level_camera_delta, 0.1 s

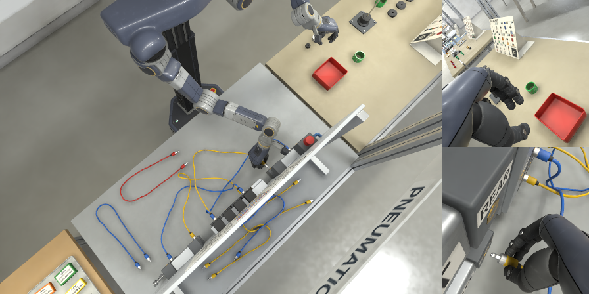R 201 1263 231, 33 94 -11, -73 18 -66, 10, tips 14 34 124, 23 57 125, 7 59 125, -10 43 56, -22 41 51. L 471 1061 750, 22 97 -3, -94 21 -27, 27, tips 15 -26 125, 23 -68 126, 6 -68 125, -10 -40 66, -21 -39 59. Base. Camera 2173, 0 97 24, 100 0 0

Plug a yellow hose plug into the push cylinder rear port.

R506500494500500500490t504520493i499489496m499490496r499500500l500500500 L500500500t500500500i500499500m500500500r500500500l500500500 B500500500
